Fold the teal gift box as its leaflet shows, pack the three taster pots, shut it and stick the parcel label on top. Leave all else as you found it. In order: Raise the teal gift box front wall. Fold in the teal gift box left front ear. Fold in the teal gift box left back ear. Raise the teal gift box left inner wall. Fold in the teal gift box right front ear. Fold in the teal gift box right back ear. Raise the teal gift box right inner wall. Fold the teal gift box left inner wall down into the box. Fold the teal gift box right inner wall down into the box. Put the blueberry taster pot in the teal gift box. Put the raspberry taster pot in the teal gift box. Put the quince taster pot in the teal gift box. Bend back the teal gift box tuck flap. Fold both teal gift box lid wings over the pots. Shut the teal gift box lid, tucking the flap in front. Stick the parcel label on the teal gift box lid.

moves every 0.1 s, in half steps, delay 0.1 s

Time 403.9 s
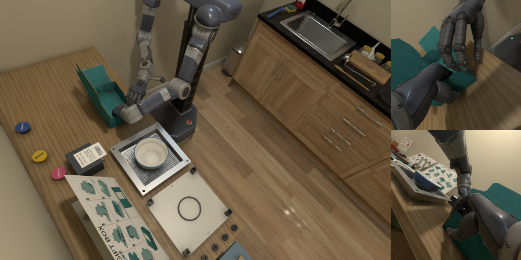C554 R470741437487576436485435426053t515515624i521581625m504584625r488580622l472582609e461728566 L458751422497600504557505418006t514465624i521444625m504445625r487444621l473447609e522710451

R476432532510498497500t500497500i500501500m500497500r500502500l500502500 Lt501493498i500504499
R464438547512494498500t500495500 Lt501492498
R447450558512492498500 Lt501493499
R432462566512492498500 Lt501495499i499503499l499500500
R425472569514492498500
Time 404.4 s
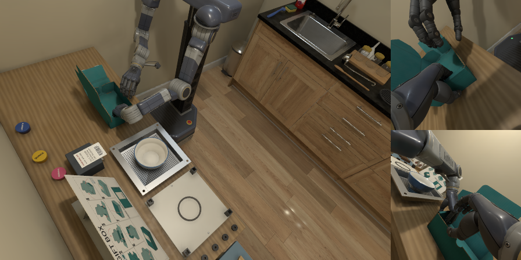C554 R459726448491582443487443419053t515513624i521581625m504581625r488582622l472583609e459729572 L458751422497600504557505418006t514465624i521444625m504445625r487444621l473447609e523710451

R423474569514492498500
R425474569512492498500 Ll500501500
R423476569510492499500
R421482570510494499500e480496517
R419490570510496499500e478496517
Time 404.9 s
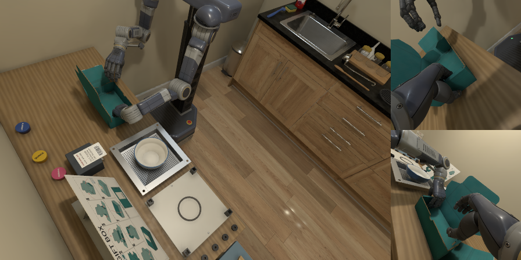C554 R437719467496588452492452413053t515513624i521581625m504581625r488582622l472583609e458728578 L458751422497600504557505418006t514465624i521444625m504445625r487444621l472447609e523710451

R419494570508498499500e482496515
R419496568506500499500e480494515
R420500566
R422506565502500500500
R428518560498498500500
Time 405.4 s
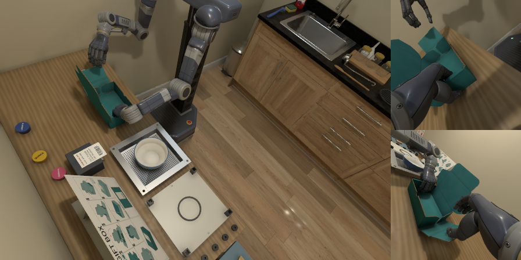C554 R415718486497590457493456410053t515513624i521581625m504581625r488582622l472583609e454727582 L458751422497600504557505418006t514465624i521444625m504445625r487444621l472447609e523710451

R436536551490496501500
R453552537484496502500
R469560522484494500500
R483564510486494500500
R494566501488496502500
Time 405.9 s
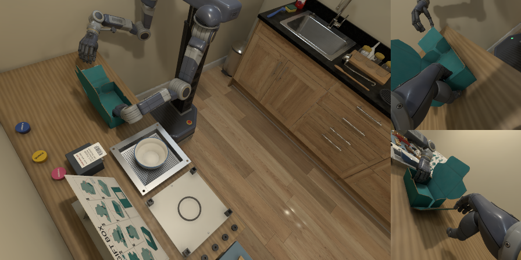C554 R400732496499584445497445416053t515513624i521581625m504581625r488582622l472583609e461729583 L458751422497600504557505418006t514465624i521444625m504445625r487444621l472447609e523710451

R502550498492496501500
R502520500
Ll499500500
hold
hold
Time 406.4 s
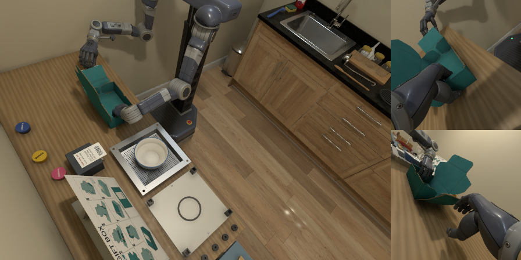C554 R400739496500582442499442418053t515513624i521581625m504581625r488582622l472583609e463729582 L458751422497600504557505418006t514465624i521444625m504445625r487444621l471447609e523710451

R507494493500496502500
R513486478500492502500
R518480467500486500500
R521476463500482498500
R526472458498478498500
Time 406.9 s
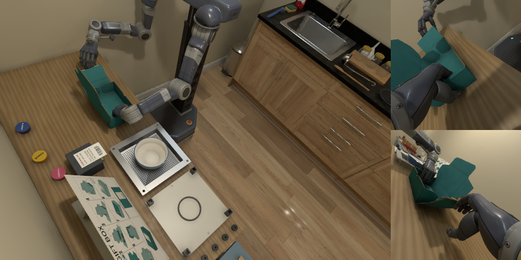C554 R403736490504582443506443418053t515513624i521581625m504581625r488582622l472583609e456728583 L458751422497600504557505418006t514465624i521444625m504445625r487444621l471447609e523710451

R530470453496472501500e437482497 Ll501500500
R532474451496470501500e432478491
R532482451494468499500
R530492451492468497500
R526502454491468495500
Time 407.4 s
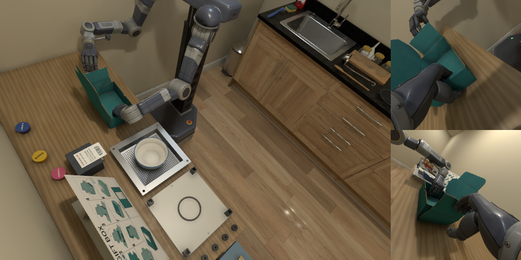C554 R412730477521580443527439425053t515513624i521581625m504581625r488582622l472583609e439722578 L458751422497600504557505418006t514465624i521444625m504445625r487444621l472447609e523710451

R526508458489470495500
R523512461487472494500
R520518467489476493500
R516522472491480495500
R513526478496484499500i500501501
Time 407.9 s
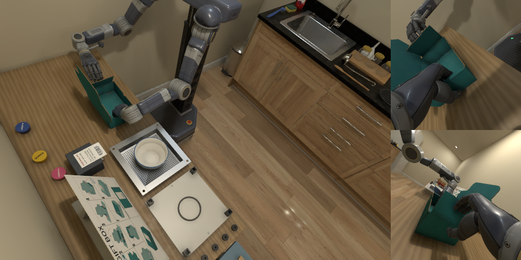C554 R418733466540572444542431441053t515513624i521581625m504581625r488582622l472583609e430716567 L458751422497600504557505418006t514465624i521444625m504445625r487444621l472447609e523710451

R510526483500488500500
R508526487505494505500
R507526491512498511500m500500501
R505526491516500514500
R507526491521500517500
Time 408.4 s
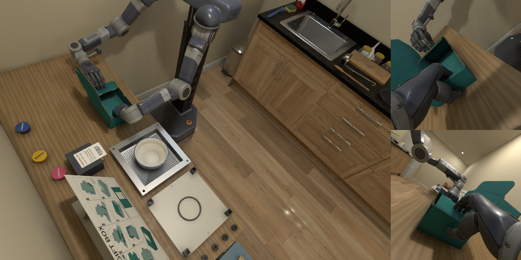C554 R421740462542576450549435442054t515513624i521582626m504582625r488582622l472583609e428713561 L458751422497600504557505418006t514465624i521444625m504445625r487444621l472447609e523710451

R507518493518502514500i500499499m499499500
R506506497509502507500
Rm500498500
Ri500499500
hold
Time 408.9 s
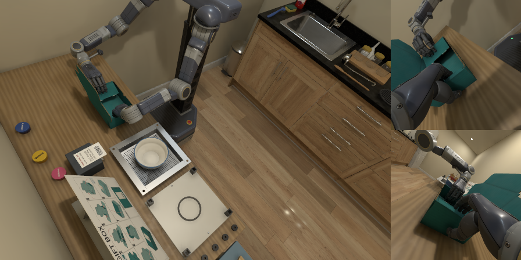C554 R421743460535584458553445436054t515513624i521581625m504582625r488582622l472583609e427712561 L458751422497600504557505418006t514465624i521444625m504445625r487444621l472447609e523710451

Rt500501500m500499500r500499500l500499500
R504504499507498505500t500505500r500495500l500495500e490490497
R509508495516498514500i500500501l500495500
R509512493525498521500t500505500m501500500r500495500l500495500
R507516495528498524500t500504500m501500500r500501500l500494500
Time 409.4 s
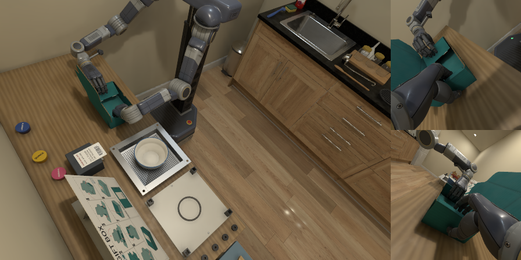C554 R422744460530589465557454432050t515517624i521582626m504581625r488578622l472579609e425710560 L458751422497600504557505418006t514465624i521444625m504445625r487444621l472447609e523710451

R504516497525496523500t500506499i500496499m500498499r500499500l501500500
R502514500523496519500m499497499
R502512502521498517500i500495500m499496500l500502500
R502510502518496516500t500503500i500496500r500498500l500499500
R500508502516496514500t500503500i500496500m500497500
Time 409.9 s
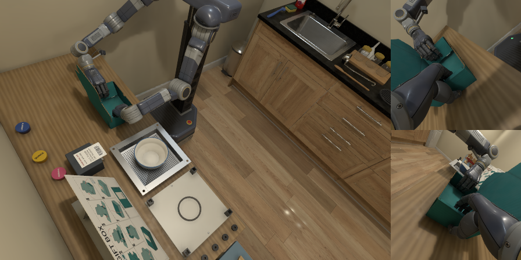C554 R422749460512598487566482427042t515522623i521578625m504578625r488577622l473577609e421704555 L458751422497600504557505418006t514465624i521444625m504445625r487444621l472447609e523710451

R499508504512496512500t500504500i500496500m500497500l500498500
R499506506507496507500t500504500r500499500l500498500
R497502506t500504500i500497500m500498500l500497500
R497500506498498498500t500504500i500496500m500498500r500499500l500497500
R497500506495498497500t500504499i500495499m500497500r500499500
